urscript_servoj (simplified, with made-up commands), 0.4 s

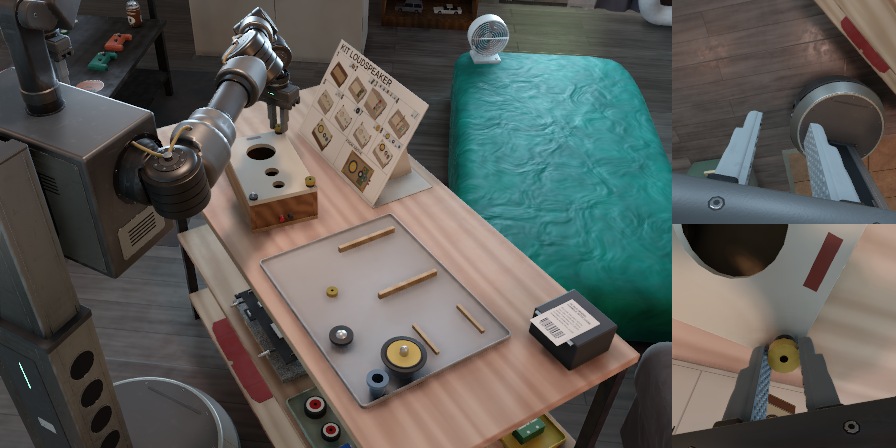R joints 99 -9 -124 36 -76 34 140, 665 -81 920, 0 0 -100, 6 100 0, 24. L joints 144 56 -131 126 -80 26 -30, 401 400 1052, 0 0 -100, -3 -100 0, 36. Torso joints 695. Base. Camera -653 -958 1892, 68 36 -64, 48 -88 1
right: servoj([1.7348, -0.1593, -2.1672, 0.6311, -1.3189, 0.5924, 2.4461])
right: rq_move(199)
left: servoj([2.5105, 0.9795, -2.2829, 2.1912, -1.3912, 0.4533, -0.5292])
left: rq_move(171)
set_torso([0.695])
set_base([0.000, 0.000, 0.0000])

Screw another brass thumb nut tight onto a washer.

right: servoj([1.7314, -0.1567, -2.1575, 0.6334, -1.3214, 0.5815, 2.7289])
right: rq_move(164)
left: servoj([2.5129, 0.9797, -2.2825, 2.1915, -1.3925, 0.4550, -0.5296])
set_base([0.000, 0.000, -0.0003])
